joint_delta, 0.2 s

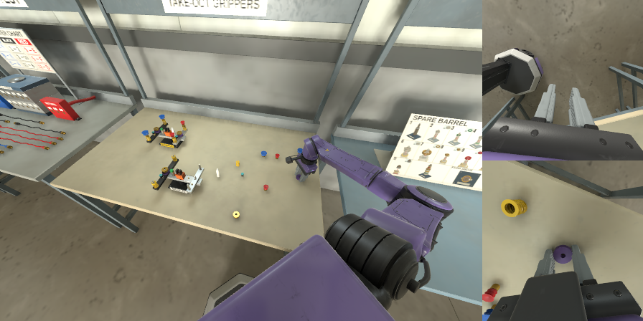R joints 151 109 18 100 42 98 -102, 384 -533 14, 0 0 -100, -97 25 0, 33. L joints 134 104 62 126 -38 -137 2, 350 429 221, 0 0 -100, 96 27 0, 26. Torso joints 735. Base. Head -30 48. Camera 118 -39 669, 58 -33 -75, -50 -87 0

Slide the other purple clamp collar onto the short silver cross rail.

R464477532511526495512490 L500501500500500499500500 B500500500
